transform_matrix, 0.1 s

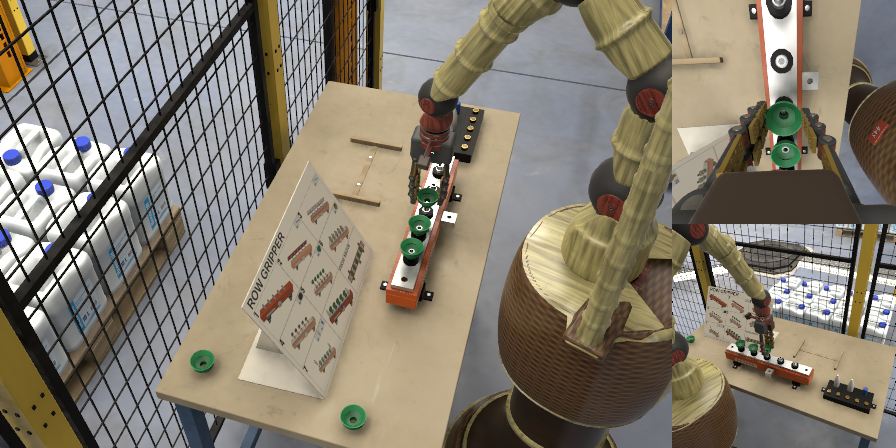R 444 -14 976, 1 0 -100, -94 -34 -1, 47. Base. Camera -142 1054 2136, 44 -54 -72, -79 -61 -2
matrix: 0.338 -0.941 0.007 0.444 -0.941 -0.338 -0.002 -0.014 0.005 -0.006 -1.000 0.976; gripper: 0.047
base: 0.000 0.000 0.000

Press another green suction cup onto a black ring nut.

matrix: 0.338 -0.941 0.008 0.444 -0.941 -0.338 -0.002 -0.014 0.005 -0.007 -1.000 0.967; gripper: 0.038
